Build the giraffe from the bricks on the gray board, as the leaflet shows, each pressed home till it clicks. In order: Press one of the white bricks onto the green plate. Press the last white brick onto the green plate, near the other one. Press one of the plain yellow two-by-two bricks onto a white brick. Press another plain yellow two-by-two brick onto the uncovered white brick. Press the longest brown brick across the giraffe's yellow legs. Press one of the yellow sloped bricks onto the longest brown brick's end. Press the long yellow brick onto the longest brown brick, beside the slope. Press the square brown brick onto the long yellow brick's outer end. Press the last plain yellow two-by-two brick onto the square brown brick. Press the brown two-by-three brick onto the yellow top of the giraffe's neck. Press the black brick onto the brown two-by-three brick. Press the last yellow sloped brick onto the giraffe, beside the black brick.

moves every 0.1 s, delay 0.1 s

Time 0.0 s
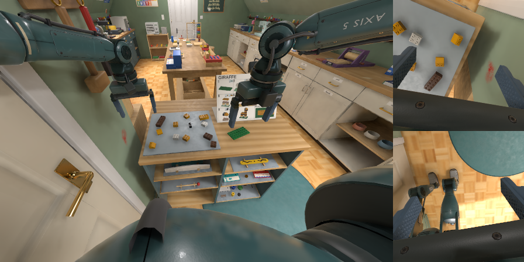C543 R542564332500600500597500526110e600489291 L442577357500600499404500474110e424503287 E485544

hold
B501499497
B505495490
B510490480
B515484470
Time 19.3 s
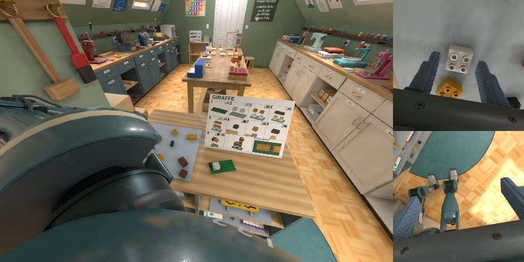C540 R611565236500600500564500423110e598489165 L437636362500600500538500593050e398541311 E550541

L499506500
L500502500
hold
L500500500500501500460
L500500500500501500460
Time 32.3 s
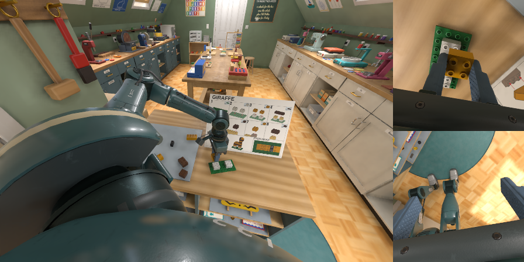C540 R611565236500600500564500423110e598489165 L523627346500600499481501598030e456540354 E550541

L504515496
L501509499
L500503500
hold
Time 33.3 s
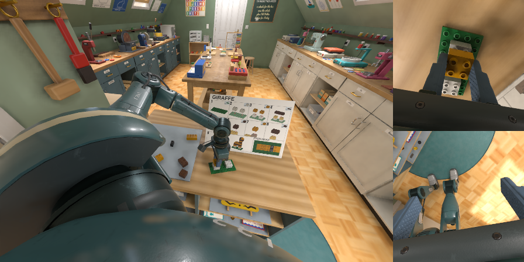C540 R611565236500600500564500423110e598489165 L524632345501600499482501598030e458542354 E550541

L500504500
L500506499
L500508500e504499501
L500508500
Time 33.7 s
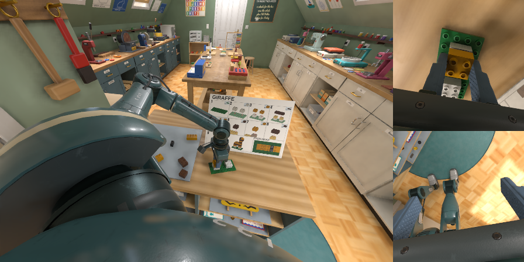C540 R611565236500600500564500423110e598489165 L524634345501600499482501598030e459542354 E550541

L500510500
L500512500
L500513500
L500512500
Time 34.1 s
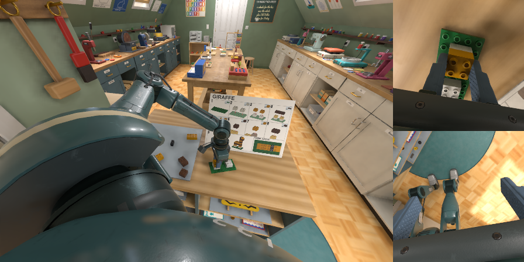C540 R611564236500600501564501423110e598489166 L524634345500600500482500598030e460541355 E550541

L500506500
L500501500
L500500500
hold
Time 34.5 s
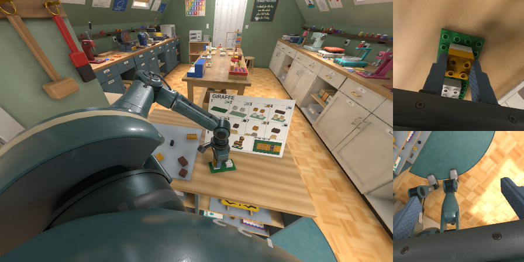C540 R611564236500600500564500423110e597489165 L524634345500600499482501598030e459541354 E550541

hold
hold
L500500500500500500520
hold
hold
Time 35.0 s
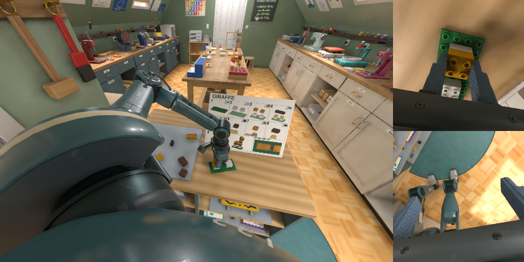C540 R611564236500600500564500423110e597489165 L524634345500600499482501598036e459541354 E550541

hold
hold
hold
L500498500
L500491500
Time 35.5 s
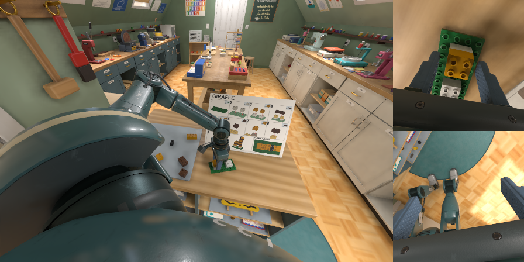C540 R611564236500600500564500423110e597489165 L524634345500600499482501598050e459541354 E550541

L498484501
L487480507500502500500
L475479515500503500500
L465485521500504500500
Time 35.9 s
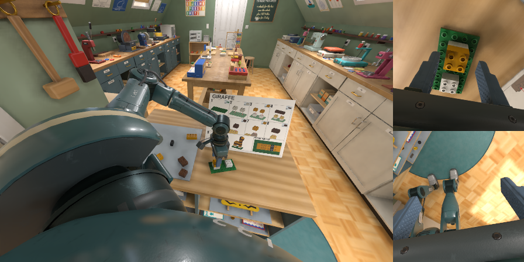C540 R611564236500600500564500423110e597489165 L520626347500600499484501599050e450538353 E550541

L459493523500506500500
L456498525500506501500
L456499525500506501500
L456499525500506500500
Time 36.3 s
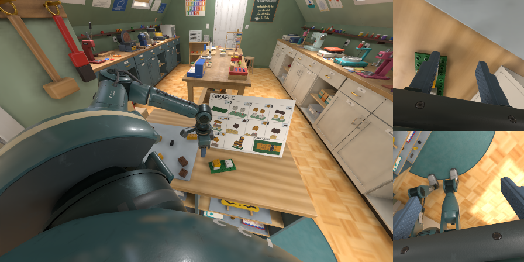C540 R611564236500600500564500423110e597489165 L504623356500600499491501600050e435538348 E550541

L456499525500505500500
L456500525500505501500
L456500526501506501500
L456499525501506500500
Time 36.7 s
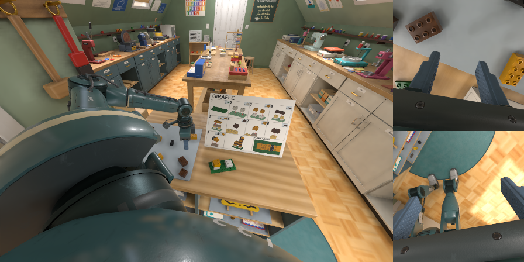C540 R611564236500600500564500423110e597489165 L482623368500600499501501600050e418540337 E550541

L456499525500506500500e482505482
L456500526500506500500
L457500525500506500500
L457500524501506501500
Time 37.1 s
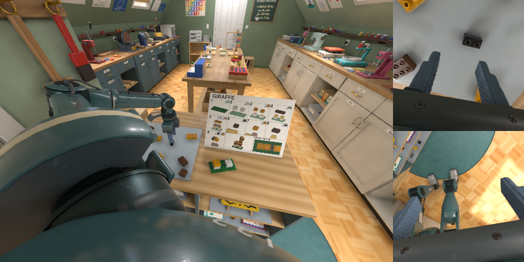C540 R611564236500600500564500423110e597489165 L462622379501600499510501599050e411541330 E550541

L459501523501505501500
L465504520500505500500
L473507516500504500500
L483510510
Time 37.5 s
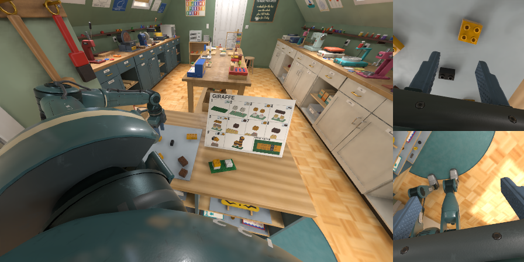C540 R611564236500600500564500423110e597489165 L445623389501600499518501598050e410541329 E550541

L491512505501501501500
L497508502
hold
L500500500
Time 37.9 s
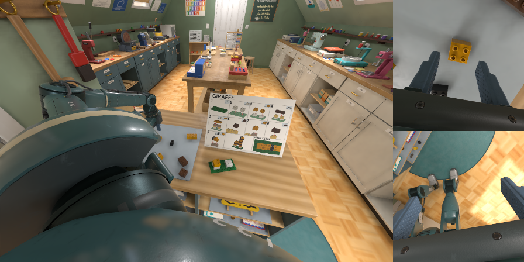C540 R611564236500600500564500423110e597489165 L442627391500600500519500598050e411540330 E550541

hold
hold
hold
L500507501
L500514501
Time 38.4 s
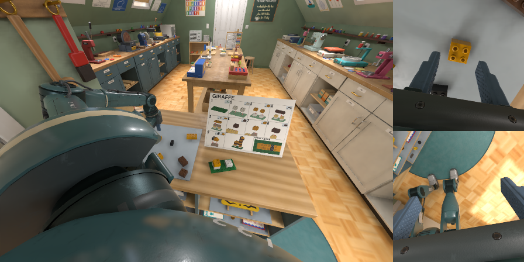C540 R611564236500600500564500423110e597489165 L442628391500600500519500598050e412540331 E550541

L500518500
L500517500
L500516500
L500513500
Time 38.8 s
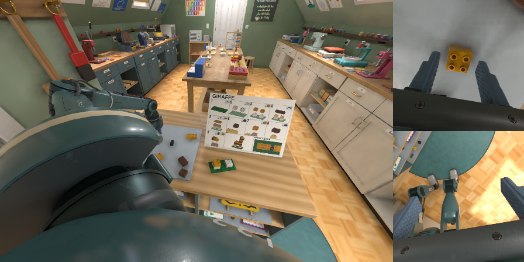C540 R611564236500600500564500423110e597489165 L442636391500600500519500598050e415540334 E550541

L500507500
hold
L500500500
L500500500500500500460
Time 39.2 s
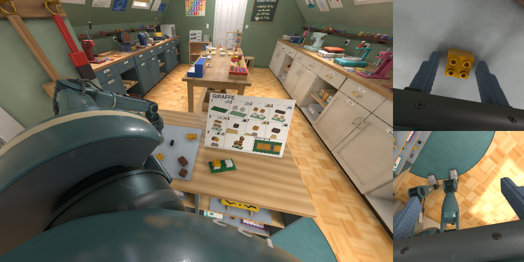C540 R611564236500600500564500423110e597489165 L442638391500600500519500598050e416540335 E550541

L500500500500500500460
L500500500500500500460
L500500500500500500464
hold
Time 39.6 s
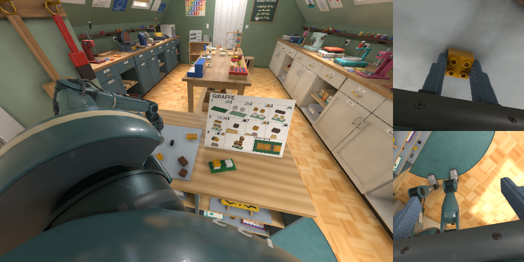C540 R611564236500600500564500423110e597489165 L442638391500600500519500598031e416540335 E550541

hold
L500498500
L500491500
L502481499
L510471495500499500500
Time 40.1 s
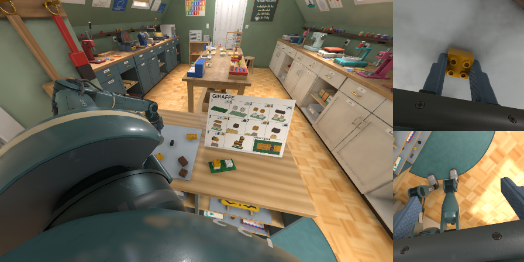C540 R611564236500600500564500423110e597489165 L442636391500600500519500598030e415540334 E550541

L520467490499497500500
L534475485499496500500
L545487480500495500500
L549495478500495500500
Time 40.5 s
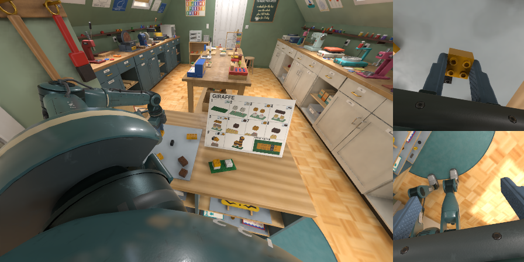C540 R611564236500600500564500423110e597489165 L453623386500600500515500599030e412540331 E550541

L550498478499495499500
L550500478499495499500
L551500477500494500500
L551499477500494500500
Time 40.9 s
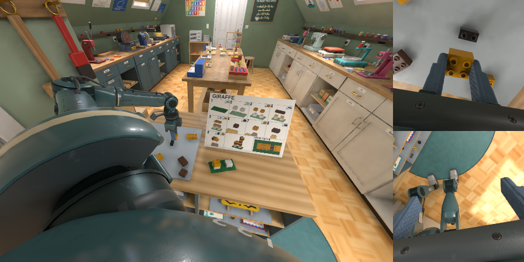C540 R611564236500600500564500423110e597489165 L473622378500600500508500600030e417539336 E550541

L549499478499495499500
L549500478499495499500e532498521
L550500477500494500500e536496521
L550499478500494500500
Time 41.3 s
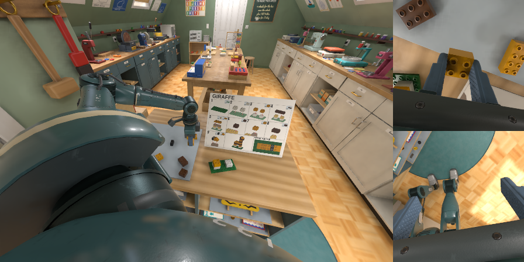C540 R611564236500600500564500423110e597489165 L498623366500600499498501600030e434539347 E550541

L550499478500495500500
L550499477500495499500
L549500478499495499500
L546502479499495500500e546499509
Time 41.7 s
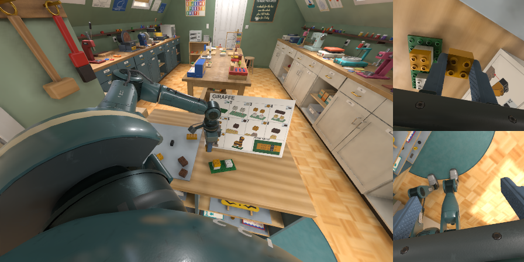C540 R611564236500600500564500423110e597489165 L520622357500600500490500600030e453540353 E550541

L542504481500495500500
L535507485500496499500
L526512488500497499500
L516516493
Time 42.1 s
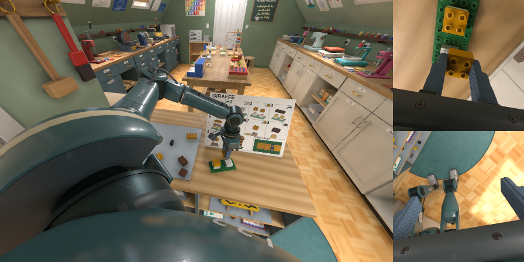C540 R611563236500600500564500423110e597489165 L536623350500600499484501599030e466539355 E550541

L508516497
L502511499
L500503500
hold
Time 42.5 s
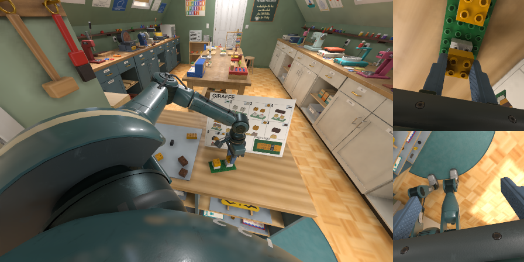C540 R611563236500600500564500423110e597489165 L540629348500600499483501599030e472542354 E550541

hold
L500500500
hold
L499502500
L497503500500500501500
L498503501
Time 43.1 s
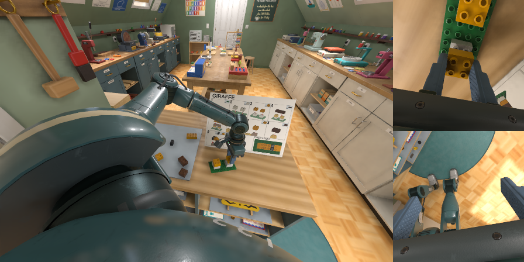C540 R611563236500600500564500423110e597489165 L540630348500600499483501599030e472543354 E550541

L499503500
L500504500
L500506500
L500507500
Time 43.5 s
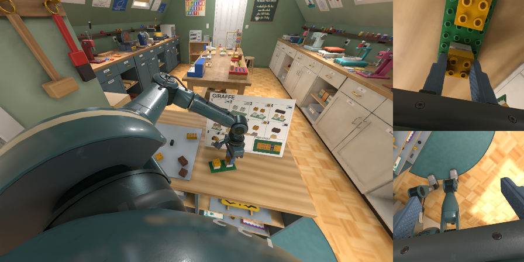C540 R611563236500600500564500423110e597489165 L540632348500600499483501599030e473544354 E550541

L500508500
L500511500
L500513500
hold
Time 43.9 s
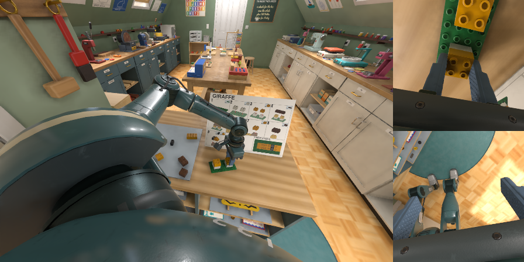C540 R611563236500600501564501423110e597489165 L540633348500600500483500599030e474544355 E550541

hold
L500507500
L500501500
L500500500
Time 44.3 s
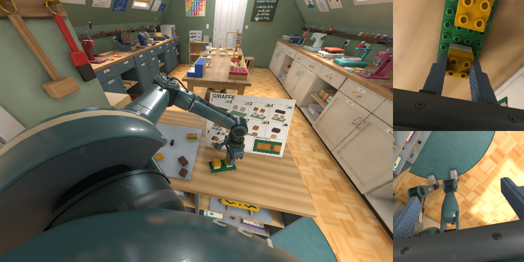C540 R611563236500600500564500423110e597489165 L540633348500600500483500599030e473544354 E550541

hold
hold
hold
L500500500500500500520
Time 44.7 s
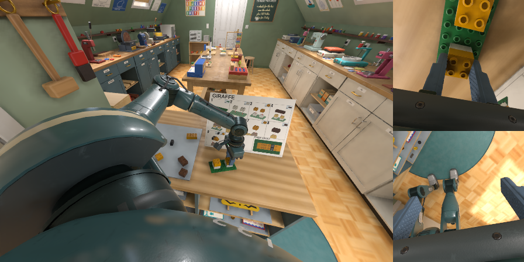C540 R611563236500600500564500423110e597489165 L540633348500600499483501599030e473544354 E550541

hold
hold
hold
L500498500
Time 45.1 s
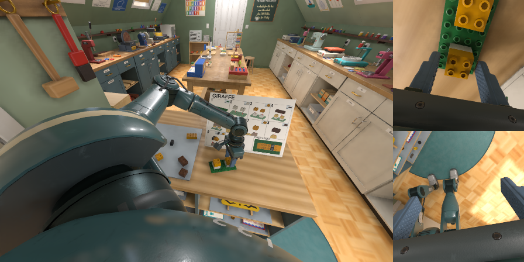C540 R611563236500600500564500423110e597489165 L540633348500600499483501599050e473544354 E550541

L500491500
L497483501500499500500
L485479508500496500500e482488501
L471479515500494500500e468485501
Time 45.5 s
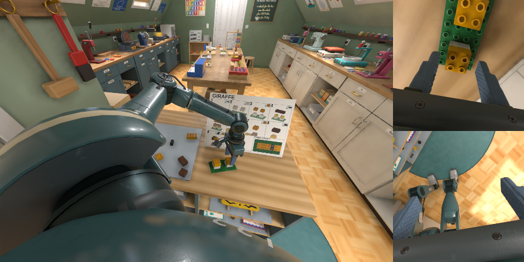C540 R611564236500600500564500423110e597489165 L537627349500600499480500598050e468542355 E550541

L460487520500492500500
L454495522500490500500
L453498524500490500500
L452500525500490501500
